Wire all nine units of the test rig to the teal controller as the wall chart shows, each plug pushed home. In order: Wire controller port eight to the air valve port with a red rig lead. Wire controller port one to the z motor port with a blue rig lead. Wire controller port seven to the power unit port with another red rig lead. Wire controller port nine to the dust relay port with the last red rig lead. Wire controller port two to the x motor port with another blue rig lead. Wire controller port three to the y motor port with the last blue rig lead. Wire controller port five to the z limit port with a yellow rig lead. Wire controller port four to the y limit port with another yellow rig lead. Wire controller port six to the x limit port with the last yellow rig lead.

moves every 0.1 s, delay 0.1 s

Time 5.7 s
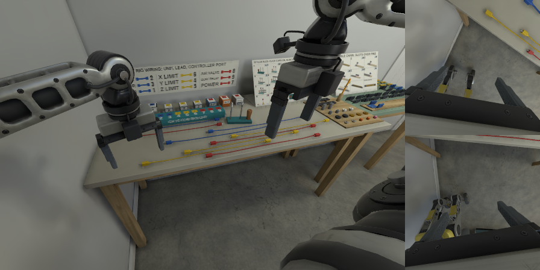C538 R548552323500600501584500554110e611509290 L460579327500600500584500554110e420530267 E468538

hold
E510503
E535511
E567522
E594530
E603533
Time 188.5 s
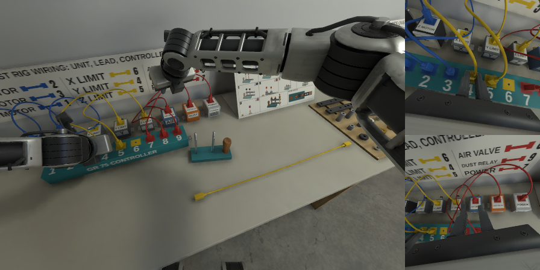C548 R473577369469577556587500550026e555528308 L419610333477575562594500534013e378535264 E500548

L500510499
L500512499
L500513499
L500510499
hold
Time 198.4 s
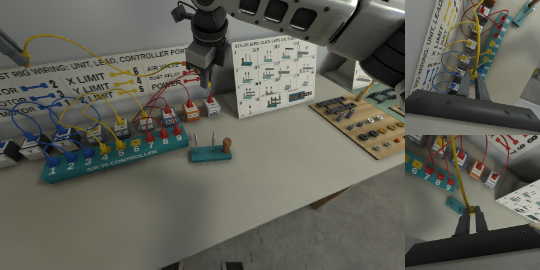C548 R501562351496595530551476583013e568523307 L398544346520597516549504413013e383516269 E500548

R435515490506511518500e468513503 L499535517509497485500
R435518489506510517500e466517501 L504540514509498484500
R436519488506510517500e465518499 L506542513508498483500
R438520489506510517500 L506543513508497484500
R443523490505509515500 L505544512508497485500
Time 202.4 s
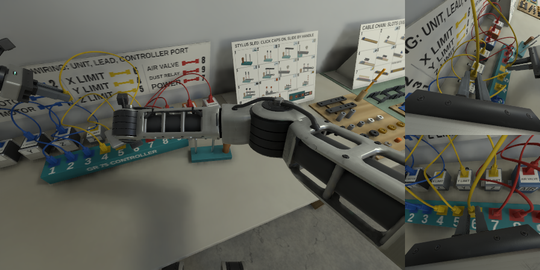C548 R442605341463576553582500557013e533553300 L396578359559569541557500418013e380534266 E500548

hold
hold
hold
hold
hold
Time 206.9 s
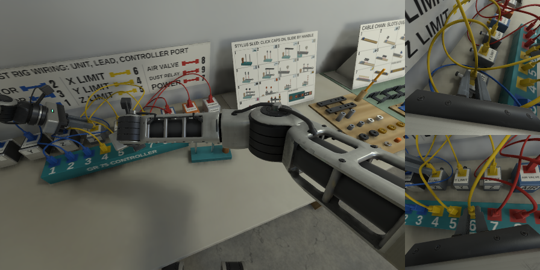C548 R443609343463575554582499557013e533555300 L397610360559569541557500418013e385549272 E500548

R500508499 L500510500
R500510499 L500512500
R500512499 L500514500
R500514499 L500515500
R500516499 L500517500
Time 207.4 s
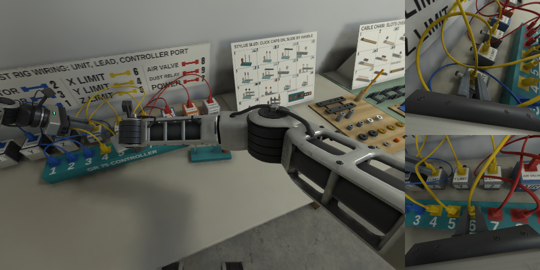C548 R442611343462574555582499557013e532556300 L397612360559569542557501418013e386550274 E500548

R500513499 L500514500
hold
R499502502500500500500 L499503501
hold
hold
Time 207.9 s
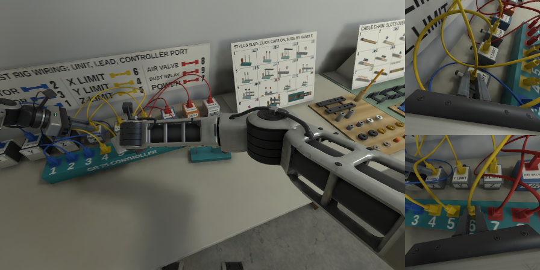C548 R443611343462574555582499557013e532556299 L397613360559570541557500418013e386550273 E500548

hold
hold
hold
R499503502 L499503500
R499504502500500500513 L499503500500499499513
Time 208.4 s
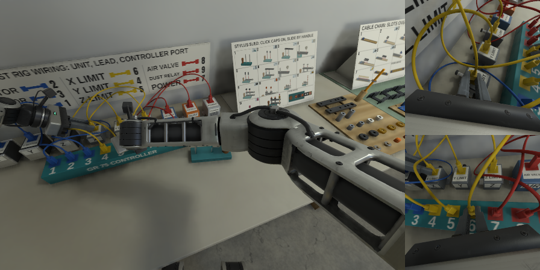C548 R443612343462574555582499557013e532556299 L397613360559570541557500418013e386550273 E500548

hold
hold
R499501501 L500503499
hold
hold
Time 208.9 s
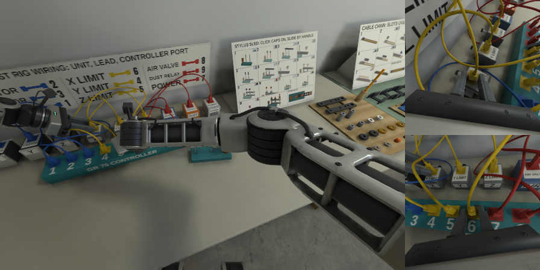C548 R443612343462574555582499557026e532556299 L397613360559570541557500418026e386550273 E500548

hold
R502496497 L496498497
R504489493 L493493495
R508478488 L489483491
R510468481 L487472488
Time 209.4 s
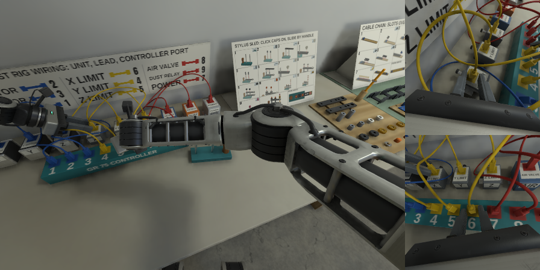C548 R445607340462574555582499557026e536554301 L395609358559570541557500418026e384548270 E500548

R512457477e516478511 L489459486
R512452477499500499534e513473510 L495450486
R512455488498498496500 L499443486500501500500
R513463502496496493500 L502441487499501502534
R521476515494494489500 L503442490498502506500
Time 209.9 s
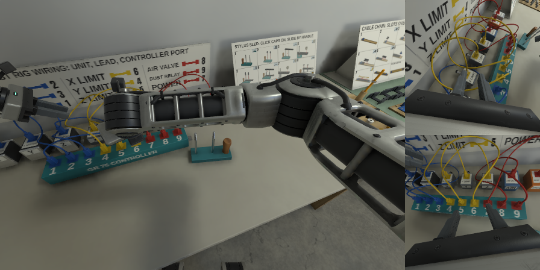C548 R451585333465578552580497559060e543542306 L392582350558570541557501418041e376537258 E500548

R530488520493493487500 L502445492497504511500
R543496513493492486500 L500452495495505514500
R553498501493492486500 L498461497495505516500
R562499491492493486500e542487502 L498472498496504513500e506484512
R566499484493493486500 L498482498497503509500
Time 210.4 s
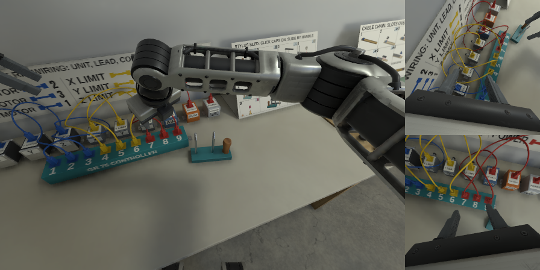C548 R472581337478590538570487570060e553537307 L392560348543584532550507414060e377530259 E500548

R568500481493493487500 L499491500498502505500
R569499481493493487500
R570499481493493486500
R568499480493493486500e545490485
R562499474492492486500e539489484
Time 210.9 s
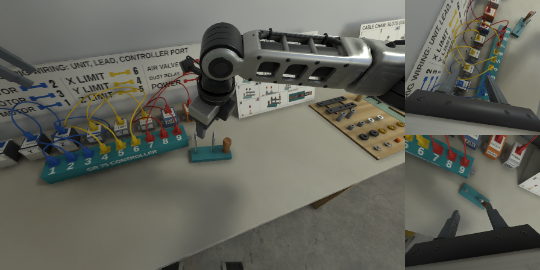C548 R510580327497597525556481581060e580531304 L392556347539588529548508413060e378526262 E500548

R553499467492492485500
R540499461492493485500
R528499458493493486500e505488496 L499499500
R516500464495494489500e500482499
R508500474496497493500e496487501
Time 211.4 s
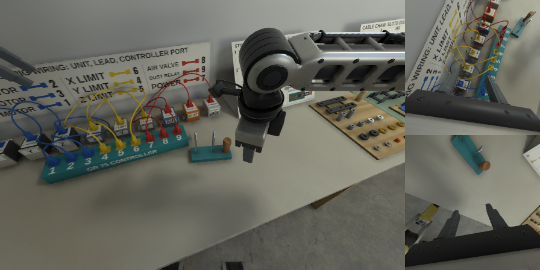C548 R532579308519597513538481590060e594526298 L392556347539587529548508413060e378526262 E500548

R503501486497499496500
hold
hold
hold
hold
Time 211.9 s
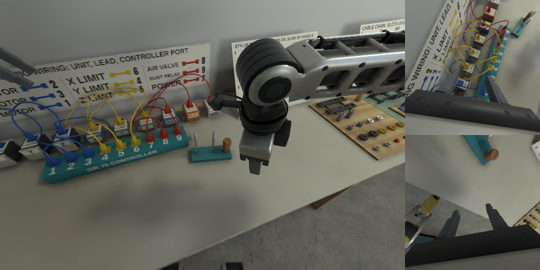C548 R534579303523597510536482592060e593523299 L392556347539587529548508413060e378526262 E500548

hold
hold
hold
hold
hold
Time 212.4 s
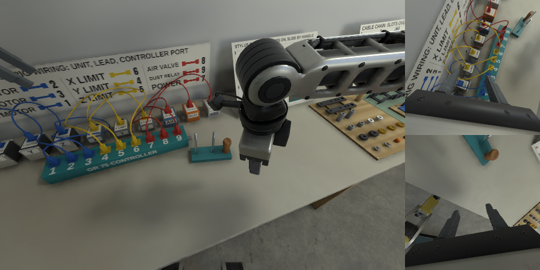C548 R534579303523597510536482592060e593523299 L392556347539587529548508413060e378526262 E500548

done
